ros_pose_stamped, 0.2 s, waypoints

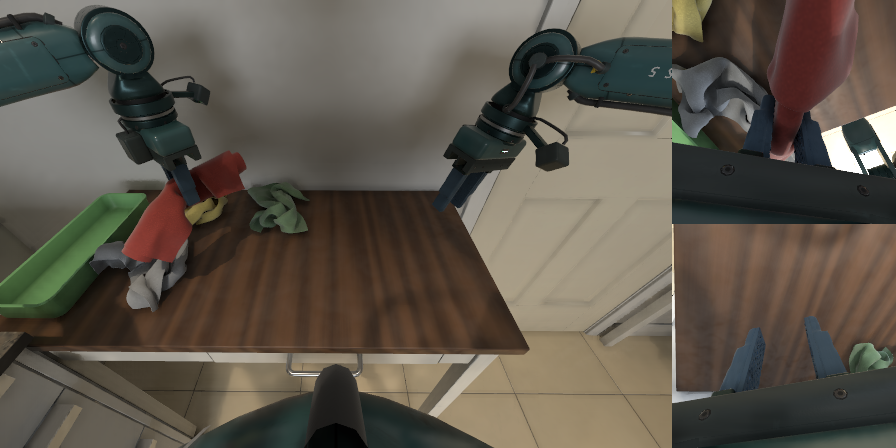R 470 -193 1009, -1 26 -96, -50 83 23, 39. L 471 246 1024, 1 0 -100, -64 -77 -1, 18. Base. Head 0 42. Camera 113 -1 1278, 74 0 -67, 0 -100 0
right_pose: {position: {x: 0.4703, y: -0.1926, z: 1.0094}, orientation: {x: -0.257, y: 0.957, z: 0.130, w: 0.029}}
right_gripper: {position: 0.0387}
left_pose: {position: {x: 0.4711, y: 0.2457, z: 1.0244}, orientation: {x: -0.941, y: 0.339, z: -0.005, w: 0.001}}
left_gripper: {position: 0.0184}
base: {forward: 0.0000, left: 0.0000, turn_left: 0.000}
head: {pan: 0.000, tilt: 0.732}

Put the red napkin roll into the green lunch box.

right_pose: {position: {x: 0.4706, y: -0.1921, z: 1.0093}, orientation: {x: -0.257, y: 0.957, z: 0.129, w: 0.029}}
left_pose: {position: {x: 0.4713, y: 0.2461, z: 1.0242}, orientation: {x: -0.941, y: 0.339, z: -0.005, w: 0.001}}
left_gripper: {position: 0.0129}
base: {forward: 0.0019, left: 0.0062, turn_left: 0.000}
